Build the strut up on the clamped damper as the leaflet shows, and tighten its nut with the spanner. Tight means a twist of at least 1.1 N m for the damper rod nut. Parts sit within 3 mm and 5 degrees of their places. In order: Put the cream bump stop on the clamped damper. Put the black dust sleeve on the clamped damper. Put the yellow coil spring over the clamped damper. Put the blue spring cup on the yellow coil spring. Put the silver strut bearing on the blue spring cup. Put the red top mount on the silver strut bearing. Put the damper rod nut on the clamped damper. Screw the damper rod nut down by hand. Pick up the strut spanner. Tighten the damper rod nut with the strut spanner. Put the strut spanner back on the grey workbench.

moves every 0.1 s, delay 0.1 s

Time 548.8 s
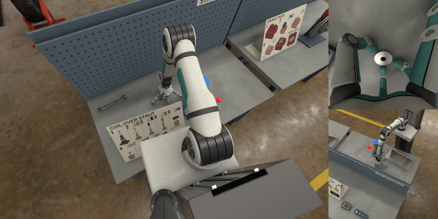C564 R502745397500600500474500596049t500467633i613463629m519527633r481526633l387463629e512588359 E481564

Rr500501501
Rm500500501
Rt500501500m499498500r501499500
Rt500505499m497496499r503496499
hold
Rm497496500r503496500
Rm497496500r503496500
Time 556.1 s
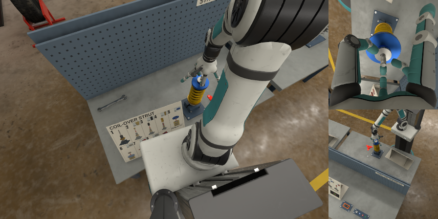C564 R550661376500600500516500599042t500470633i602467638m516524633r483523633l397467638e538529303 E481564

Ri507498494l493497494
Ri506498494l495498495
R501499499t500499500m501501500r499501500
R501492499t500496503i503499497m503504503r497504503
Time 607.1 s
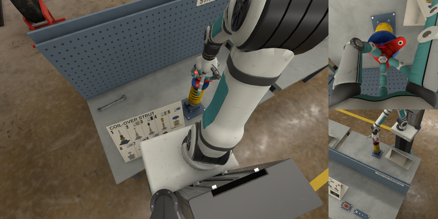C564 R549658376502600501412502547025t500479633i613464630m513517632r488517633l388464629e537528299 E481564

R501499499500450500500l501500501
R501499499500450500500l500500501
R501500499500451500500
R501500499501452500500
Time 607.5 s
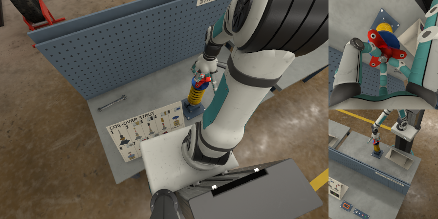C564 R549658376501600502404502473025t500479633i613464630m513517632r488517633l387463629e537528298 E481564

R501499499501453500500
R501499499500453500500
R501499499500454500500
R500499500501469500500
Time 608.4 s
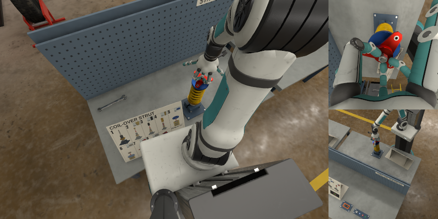C564 R549658376499600503464502407025t500479633i613464630m513517632r488517633l387464629e537528298 E481564

R500499499500503500500t500505500m497497500r502496500
R500499499500506500500r503496500
R500499499500509500500t500505500m497496500r503496500
R500500499500514500500t500501499m500499500r501499499
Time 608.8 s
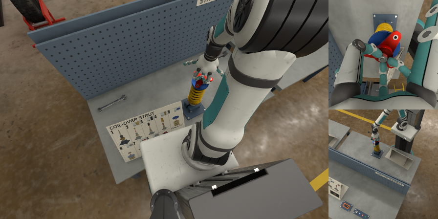C564 R549657376499600503458502409019t500483633i613464630m510514632r490514633l387464629e537528298 E481564

R500500499500527500500t500503497i499500501m499498498r502497497l501500501
R501500499500541500500t500506494i496501504m497497496r503495495l505501504
R501499500500548500500t500508494i492502506m496496496r503494495l507502506
R500499500500550500500i493502506
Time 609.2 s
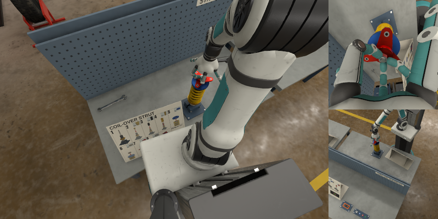C564 R549658376501600503420502439016t500484632i610464632m509513631r491514632l390464632e537528298 E481564

R500499499500550501500t500507496i494502505r503494496l506502505
R501499499500549501500i494502505l506502505
R501499500499549500500i494502504l506502505
R500499500499550500500i497501502m497495497
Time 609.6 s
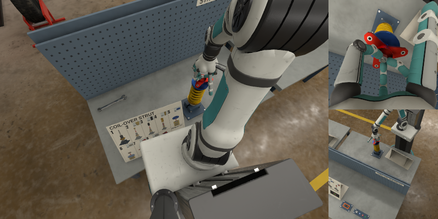C564 R549658376502600502401502511016t500485632i602467638m509513631r491514632l397466638e537528298 E481564

R500499500500550500500i498501501r503493495
R501499500500550500500i496501502
R501499500500551500500
R501499499500552500500i495501503m496496496
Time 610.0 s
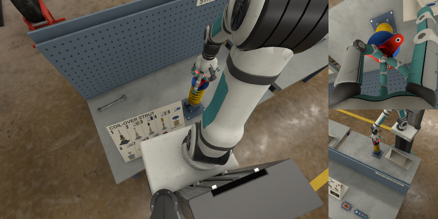C564 R549658376503600499436502577016t500484632i597468641m510513632r491514632l400467640e537528300 E481564

R501499499500552500500i495502503
R501499499500552500500
R501499499500553501500
R501499499500554501500
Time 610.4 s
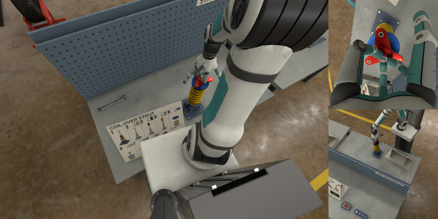C564 R549658376502600497511503599016t500485632i592470644m509513632r491514632l400467640e537528301 E481564

R501499499500554500500
R501499499500554500500
R501499499500554500500
R501499499500554500500
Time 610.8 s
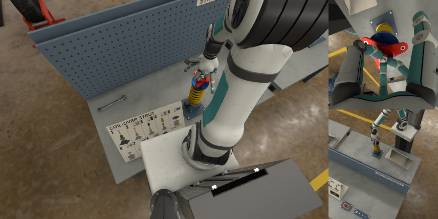C564 R549658376499600497581503559016t500484632i592470644m509513632r491514632l400467640e538529301 E481564

R501499498500553500500
R501499498500552500500
R501499498500552500500
R501499498500552500500
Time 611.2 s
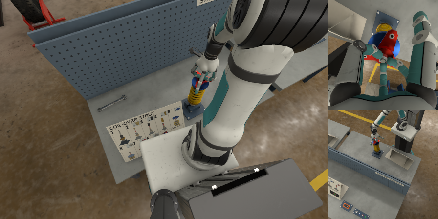C564 R550658376497600499598502482016t500484632i592470644m509513632r491513632l400467640e538528301 E481564

R501499498500552500500
R500499499500552500500
R500499499500551500500
R500499498500550500500
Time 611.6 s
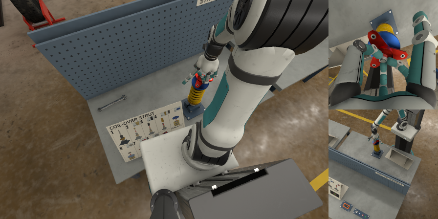C564 R549658376497600501547502412016t500484632i592470644m509513632r491513632l400467640e538528299 E481564

R500499499500546500500
R500499499500529500500
hold
hold
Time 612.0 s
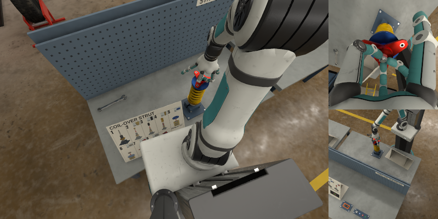C564 R549658376498600502504502400016t500484632i592470644m509513631r491513632l400467640e537528299 E481564

hold
R501499499500497500500t500503497m498498498r501496498
R501499499500494500500t500499500m500499500r500499500
R500499499500491500500m501500500r500501500
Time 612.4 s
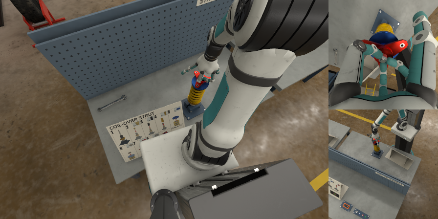C564 R549658376498600502508502400016t500484632i592470644m509513631r490513632l400467640e537528299 E481564

R500499499500485500500m501501500r500501500
R501499499500470500500t500499500
R501500499500457500500m501502500r499501500
R500500499500451500500t500497499m502502500r498503500
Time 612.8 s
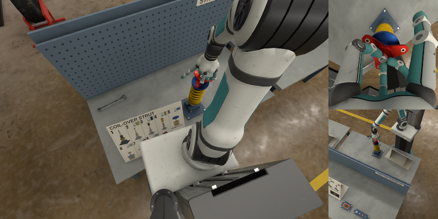C564 R550658376497600501542502409019t500482633i592470644m510514632r490514632l400467640e537528299 E481564

R500499499500450500500m501502500r498502500
R501499499500449500500i503499499l498499499
R501499500500448500500t500499500i511496493m501501500l493498495
R501499500501448500500i511496492m501501501l491497493
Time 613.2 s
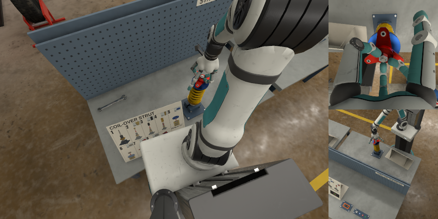C564 R550658375497600499593502465024t500479632i594470643m511516632r488516632l399467639e538528300 E481564

R501499500501448500500i509497494
R500500500500448500500i510497492l496499497
R500500500500447500500i509497492l496499496
R500499500500446500500i504499496r499501500l496499496
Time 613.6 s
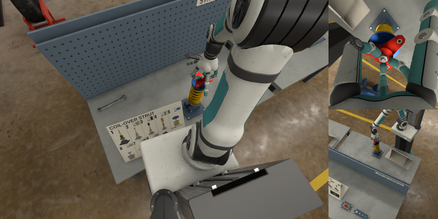C564 R549658376499600498590502543025t500479632i607465635m512516632r488516632l392465634e538528301 E481564

R500499499500446500500i504499496l496499496
R500500499500447500500l497499497
R501500499500448500500
R501499499500448500500
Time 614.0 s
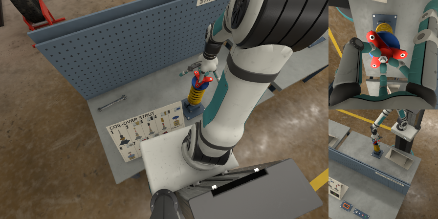C564 R549658376501600497530502595026t500479632i607466635m512516632r487517632l388464630e537528301 E481564

R500499499500447500500
R500499499500447500500i504498496
R500499500501448500500
R500499500501449500500
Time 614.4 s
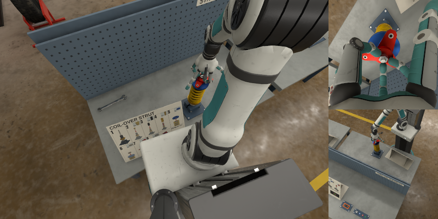C564 R550658376502600499452502588026t500479632i607465635m512516632r487517632l388464629e537528301 E481564

R500500499500450500500
R500500498500450500500
R500499499501451500500
R501499499501465500500
